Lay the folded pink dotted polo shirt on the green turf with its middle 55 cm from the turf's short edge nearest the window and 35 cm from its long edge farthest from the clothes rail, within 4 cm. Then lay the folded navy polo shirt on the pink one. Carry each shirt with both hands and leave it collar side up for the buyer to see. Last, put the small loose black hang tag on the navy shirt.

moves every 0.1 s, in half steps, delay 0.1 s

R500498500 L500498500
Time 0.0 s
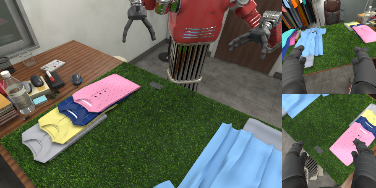C542 R497593457507588452401502490126t518426647i518574647m482574647r482426647e447553552 L625601440434541437436513576126t518574647i518426647m482426647r482574647e713629517

L499502496505498502500t500496500i500504500m500504500r500496500
L499508490513494508500t500493500i500508500m500508500r500492500
L496514484521492512500t500490500i500510500m500510500r500490500
L495516480526490514500t500490500i500510500m500510500r500490500
L496518478529490517500t500491500i500510500m500510500r500490500
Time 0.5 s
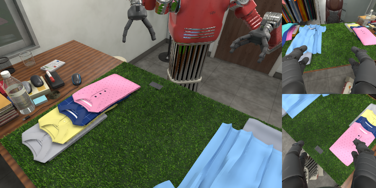C542 R497593457507588452401502490126t518426647i518574647m482574647r482426647e447553552 L625604437434545440431497573111t518563647i518437647m482437647r482563647e710630515

L496520478531488516500t500493500i500511500m500511500r500489500
L496520478531488516500t500495500i500511500m500511500r500489500
L496520476529488517500t500495500i500511500m500511500r500489500
L498520475529490517500t500494500i500511500m500511500r500489500
L498520477531490516500t500493500i500511500m500511500r500489500
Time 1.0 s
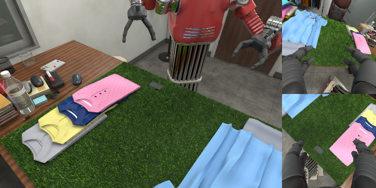C542 R497593457507588452401502490126t518426647i518574647m482574647r482426647e447553552 L624610431433550446427469561087t518554647i518451647m482451647r482549647e706632511

L496518478531488514500t500492500i500505500m500505500r500495500
L496520478529488515500t500491500i500505500m500505500r500495500
L496520478529488517500t500491500i500504500m500504500r500496500e474512488
L498520475529488517500t500502500i500502500m500502500r500498500
L496520476529488515500t500492499i500517497m500517497r500483497
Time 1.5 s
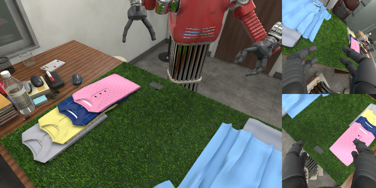C542 R497593457507588452401502490126t518426647i518574647m482574647r482426647e447553552 L623616425430554454429443541065t518542647i518461647m482461647r482539647e700634507

L496520478531488516500t500498500i500501500m500501500r500499500
L496520478531488516500t500496500
L498520477529490515500t500499500
L496520476529490517500
L496520476529488517500
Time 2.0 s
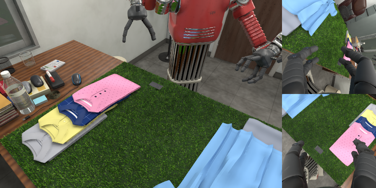C542 R497593457507588452401502490126t518426647i518574647m482574647r482426647e447553552 L622623418425555463438423512060t518538647i518463647m482463647r482537647e694635503

L496520476531488516500
L498520477531488514500
L498520477529488515500
L496522478529488517500e473506490
L496522478529488517500e473506489
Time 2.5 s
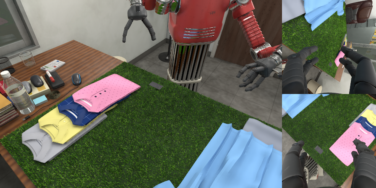C542 R497593457507588452401502490126t518426647i518574647m482574647r482426647e447553552 L621629412420552470451415482060t518538647i518462647m482462647r482538647e688636499

L496522478529488517500
L498520477529488515500
L497518480526490514500
L498514482524492513500
L496512484521492512500
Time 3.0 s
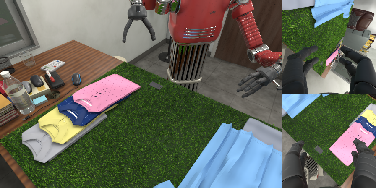C542 R497593457507588452401502490126t518426647i518574647m482574647r482426647e447553552 L620635406416548475466417456060t518538647i518462647m482462647r482538647e683635496

L499506490513494506500
L499502498
hold
L501498502500500500500
hold
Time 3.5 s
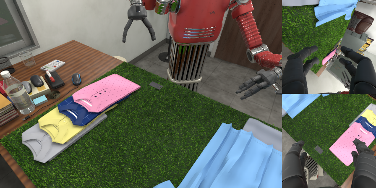C542 R497593457507588452401502490126t518426647i518574647m482574647r482426647e447553552 L619636405415547476469419450060t518538647i518462647m482462647r482538647e682635495

hold
hold
hold
hold
hold
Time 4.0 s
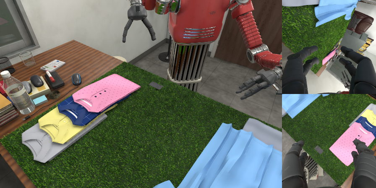C542 R497593457507588452401502490126t518426647i518574647m482574647r482426647e447553552 L619636404415547476470419450060t518538647i518462647m482462647r482538647e682635495

hold
hold
hold
hold
R501508496503494501500t500504500i500496500m500496500r500504500
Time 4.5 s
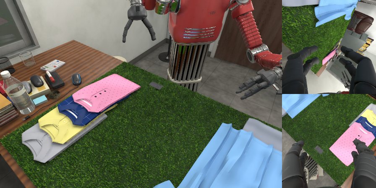C542 R497593457507588452401502490126t518426647i518574647m482574647r482426647e447553552 L619636404415547476470419450060t518538647i518462647m482462647r482538647e682635495

R501520491506488504500t500507500i500493500m500493500r500507500
R501532485511482507500t500510500i500490500m500490500r500510500
R504538482511480507500t500510500i500490500m500490500r500510500
R510548486511478507500t500509500i500490500m500490500r500510500
R514554493512476509500t500507500i500489500m500489500r500511500
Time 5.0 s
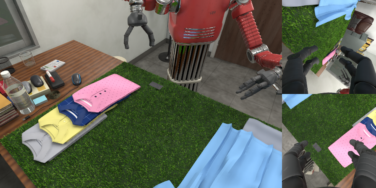C542 R498601453509591460403499476107t518438647i518562647m482562647r482438647e446555545 L619636404415547476470419450060t518538647i518462647m482462647r482538647e682635495

R520556497512476509500t500505500i500489500m500489500r500511500
R523558500513476508500t500505500i500489500m500489500r500511500
R523560505513478508500t500506499i500489498m500489498r500511498
R524560506512478509500t500507500i500489494m500489494r500511494
R527560510512476509500t500508500i500489489m500489489r500511489
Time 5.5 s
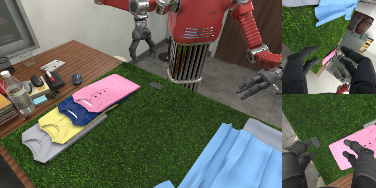C542 R504620454509596475412496453078t518449646i518543645m482543645r482457645e444563530 L619636404415547476469419450060t518538647i518462647m482462647r482538647e682635495

R529560511513476508500t500509497i500490486m500490486r500510486
R527560511513476508500t500509494i500496493m500496493r500504493
R526558514513476508500t500509491i500497494m500497494r500503494
R528558518512476509500t500508490
R528556520511478507500t500504494
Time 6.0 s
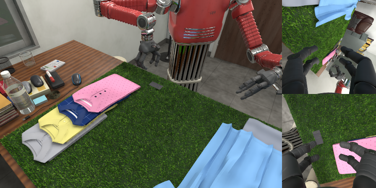C542 R512637457505599488425496434053t518464638i518533632m482533632r482467632e446575517 L619636404415547476469419450060t518538647i518462647m482462647r482538647e682635495

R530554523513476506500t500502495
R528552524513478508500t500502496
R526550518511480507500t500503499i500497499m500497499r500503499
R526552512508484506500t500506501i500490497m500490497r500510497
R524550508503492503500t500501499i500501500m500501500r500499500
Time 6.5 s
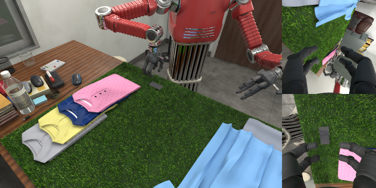C542 R519652462501600500439500421045t518468633i518529630m482529630r482471630e450588507 L619636404415547476469419450060t518538647i518462647m482462647r482538647e682635495

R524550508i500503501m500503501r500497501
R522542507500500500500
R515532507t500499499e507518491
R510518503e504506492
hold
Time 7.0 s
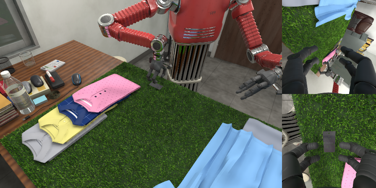C542 R523662464500600500440500420048t518468631i518532631m482532631r482468631e452595504 L619636404415547476469419450060t518538647i518462647m482462647r482538647e682635495

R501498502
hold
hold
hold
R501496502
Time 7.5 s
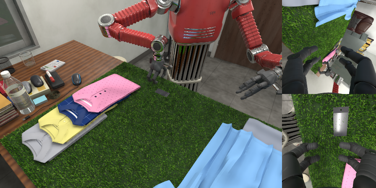C542 R524662464500600500440500420048t518468631i518532631m482532631r482468631e453595504 L619636404415547476470419450060t518538647i518462647m482462647r482538647e682635495

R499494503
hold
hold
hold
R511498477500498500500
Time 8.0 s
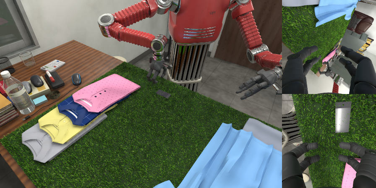C542 R524662464500600500440500420048t518468631i518532631m482532631r482468631e452594504 L619636404415547476470419450060t518538647i518462647m482462647r482538647e682635495

R522498450
R531498433500498500500
R533498431500496500500
R529496439
R521496452498498501500
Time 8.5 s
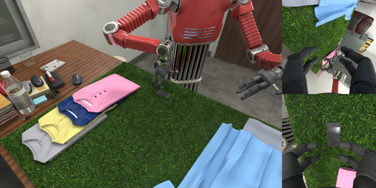C542 R530662449500600501442501418048t518468631i518532631m482532631r482468631e460602494 L619636404415547476470419450060t518538647i518462647m482462647r482538647e682635495

R511498473
R504498492
hold
hold
R500510500
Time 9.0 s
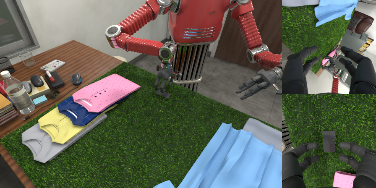C542 R533662444500600500443500418048t518468631i518532631m482532631r482468631e464605489 L619636404415547476469419450060t518538647i518462647m482462647r482538647e682635495

R502522499500502500500
R502530499
R502532499
R502528499
R500520500
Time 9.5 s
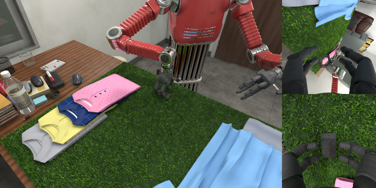C542 R533669444500600500442500419048t518468631i518532631m482532631r482468631e465607490 L619636404415547476470419450060t518538647i518462647m482462647r482538647e682635495

R501514502
R501512502
hold
R498500501
hold
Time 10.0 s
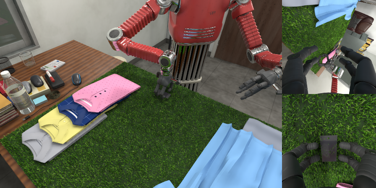C542 R533673443500600500442500419048t518468631i518532631m482532631r482468631e465609490 L619636404415547476470419450060t518538647i518462647m482462647r482538647e682635495

hold
hold
R501500502
R501502502
R501504502
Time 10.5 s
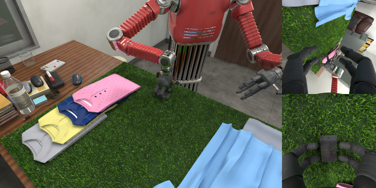C542 R533673444500600500442500419048t518468631i518532631m482532631r482468631e465609490 L619636404415547476470419450060t518538647i518462647m482462647r482538647e682635495

R500504500
R500504500
R501506502
hold
R501504502
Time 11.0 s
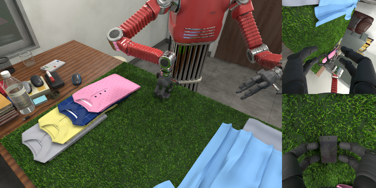C542 R533674443500600500442500419048t518468631i518532630m482532630r482468630e466609490 L619636405415547476470419450060t518538647i518462647m482462647r482538647e682635495

hold
hold
Rt500503500i500497501m500497501r500504501
Rt500505500i500495500m500495500r500505500
Rt500504500
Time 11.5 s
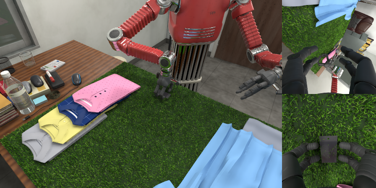C542 R533674443500600500442500419046t518469631i518531630m482531630r482469630e466609490 L619636405415547476470419450060t518538647i518462647m482462647r482538647e682635495

Rt500505500i500495500m500495500r500505500
Rt500504500i500495500m500495500r500505500
Rt500504500
Rt500498500i500500501m500499500r500504500
R499504503t500499500i500499500r500501500
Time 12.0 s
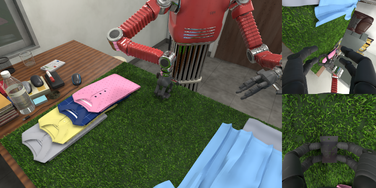C542 R533674443500600500442500419037t518474631i518527630m482526630r482474630e466609490 L619636405415547476470419450060t518538647i518462647m482462647r482538647e682635495

Rt500501499i500495499m500496499r500504499
Rt500504498i500492497m500492497r500508497
Rt500505498i500491497m500491497r500509497
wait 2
R499498503
R499492503
R501484504
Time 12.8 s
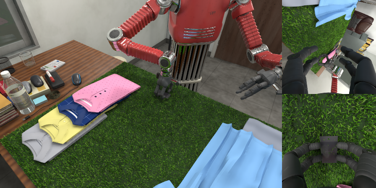C542 R533674443500600500442500419036t518473630i518526630m482526630r482474630e466609490 L619636404415547476470419450060t518538647i518462647m482462647r482538647e682635495

R507474502
R525462498
R538454495500504500500
R541464496500516500500
R533480499500530500500
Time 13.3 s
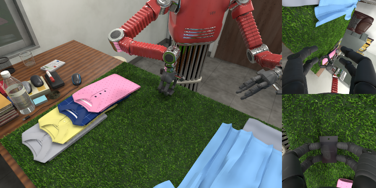C542 R540665443500600500438500422036t518473630i518526630m482526630r482474630e469609485 L620636404415547476470419450060t518538647i518462647m482462647r482538647e682635495

R532492499500536500500 L499498503
R533496497500536500500
R537496495500536500500
R537498497500536500500
R535498498500536500500
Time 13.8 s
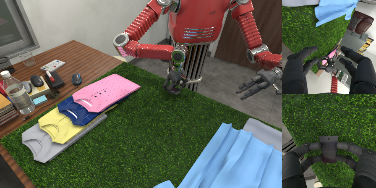C542 R549665442500600500415500447036t518473630i518526630m482526630r482474630e477614480 L619636404415547476470419450060t518538647i518462647m482462647r482538647e682635495

R535498498500536500500
R535496496500534500500
R535498498500536500500
R537498497498536501500e530508483
R537498497498536501500e528498477
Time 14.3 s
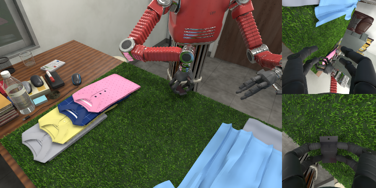C542 R559665441500600500402500478036t518473630i518526630m482526630r482474630e486618476 L619636404415547476469419450060t518538647i518462647m482462647r482538647e682635495

R535496496500536500500e527500482
R533498499500536500500e529508485
R532500499500534500500e527504486
R530508500500532500500e522498484
R533524497500520500500e526504489
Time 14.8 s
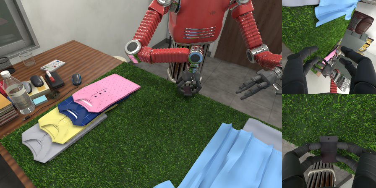C542 R568666440500600500401500511036t518473630i518526630m482526630r482474630e493618471 L619636404415547476470419450060t518538647i518462647m482462647r482538647e682635495

R535538496e530516494
R527536499
R513524502499500498500
R503512501
R498508501
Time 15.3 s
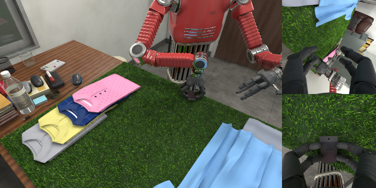C542 R573674439500600500401500514036t518473630i518526630m482526630r482474630e498622470 L619636404415547476469419450060t518538647i518462647m482462647r482538647e682635495

R498504501
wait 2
Rt500502499i500496499m500496499r500505499
Rt500501500i500499500m500499500r500501500
Rt500499500i500501500m500501500r500499500
hold
Rt500498500i500502500m500502500r500498500
R501500502t500498500i500503500m500503500
Rt500494501i500506501m500506501r500494501
Rt500494501i500507501m500507501r500493501
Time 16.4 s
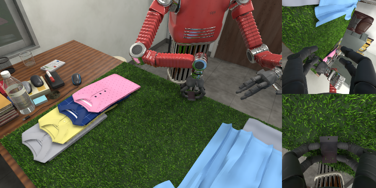C542 R573674439500600500401500514039t518472630i518527630m482527630r482473630e498622471 L619636405415547476470419450060t518538647i518462647m482462647r482538647e682635495

R499500503t500494501i500507501m500507501r500493501
Rt500496500r500494500
Ri500504501
hold
R499488503t500501500i500502501r500499501
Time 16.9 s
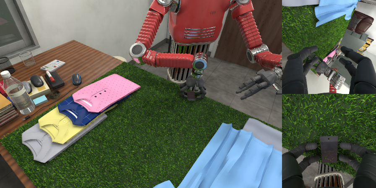C542 R573674439500600500401500514052t518465630i518533630m482533630r482466630e498622471 L619636405415547476470419450060t518538647i518462647m482462647r482538647e682635495

R499464503t500502500
R498438501i500499500m500499500r500502500
R500422500t500502500i500498500m500498500r500503500e496458476
R501438502e495454474
R501470502
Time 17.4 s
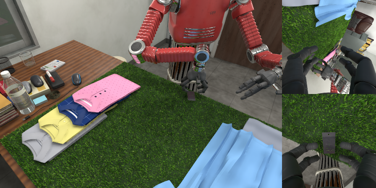C542 R573660439500600500401500514049t518468630i518533631m482533631r482467631e497614466 L619636404415547476470419450060t518538647i518462647m482462647r482538647e682635495

Ri500499500
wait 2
Rt500498502i500501502m500501502r500498502
Rt500490510i500510510m500510510r500489510
Rt500476516i500526516m500525516r500474516
Rt500467514i500531514m500531514r500469514
